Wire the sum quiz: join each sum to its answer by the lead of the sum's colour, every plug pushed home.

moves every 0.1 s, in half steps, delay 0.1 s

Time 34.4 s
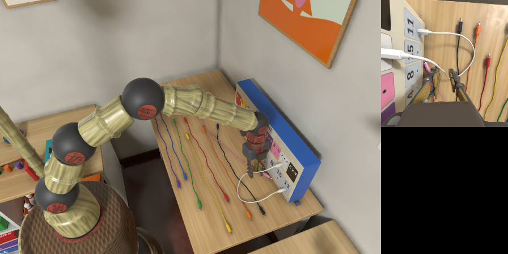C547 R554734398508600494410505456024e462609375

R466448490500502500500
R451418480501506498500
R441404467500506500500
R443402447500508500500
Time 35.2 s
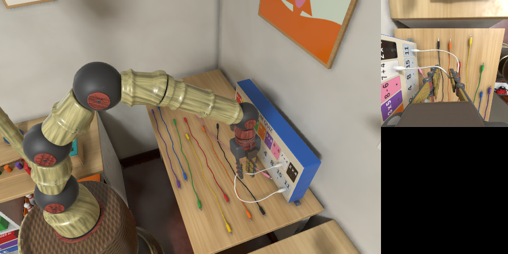C547 R540708378509599494407506464025e442590364

R554560416497510501508
R551576435497510501500
R543578451498510499500
R529570466
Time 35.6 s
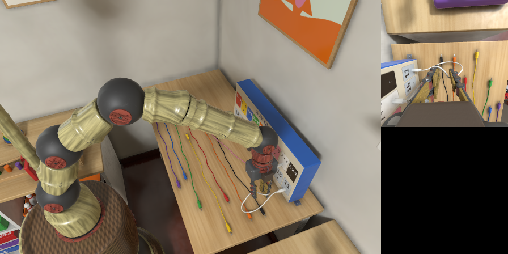C547 R552720365507600494406505467025e453597358

R515562474
R505550474
R498544473
R494536472
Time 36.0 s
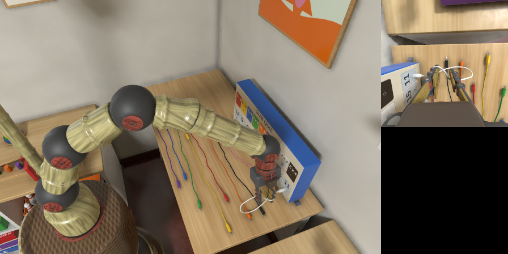C547 R557728365511599494406508466026e460603358

R491532473
hold
hold
hold
